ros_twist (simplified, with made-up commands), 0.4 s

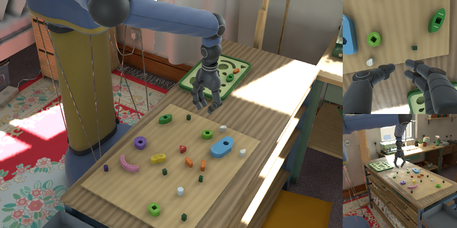R 705 -113 76, -1 0 -100, -98 19 1, 24, tips 0 -24 177, 15 23 178, -15 23 178. Base. Camera 1455 -1329 1185, -47 62 -63, 79 61 1

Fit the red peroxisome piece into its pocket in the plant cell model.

twist: {linear: {x: 0.057, y: -0.273, z: 0.001}, angular: {x: 0.00, y: -0.02, z: -0.06}}
gripper: {position: 0.024}
thumb: {thumb_x: 0.000, thumb_y: 0.000, thumb_z: 0.000}
index: {index_x: 0.000, index_y: 0.000, index_z: 0.000}
middle: {middle_x: 0.000, middle_y: 0.000, middle_z: 0.000}
cmd_vel: {linear: {x: 0.000, y: 0.000}, angular: {z: 0.000}}
